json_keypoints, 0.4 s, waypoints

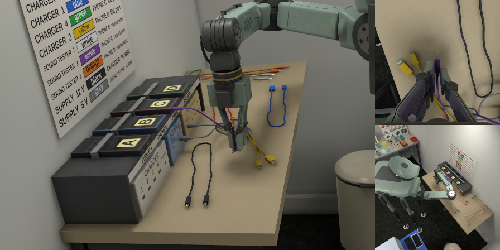R 374 324 856, 0 0 -100, 78 62 0, 7. Base. Camera -564 892 1360, 83 -40 -38, -49 -86 -17
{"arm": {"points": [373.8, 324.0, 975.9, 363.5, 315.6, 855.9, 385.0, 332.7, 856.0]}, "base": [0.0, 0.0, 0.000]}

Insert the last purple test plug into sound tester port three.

{"arm": {"points": [392.0, 316.5, 1057.6, 382.8, 312.0, 937.6, 401.9, 319.3, 937.6]}}
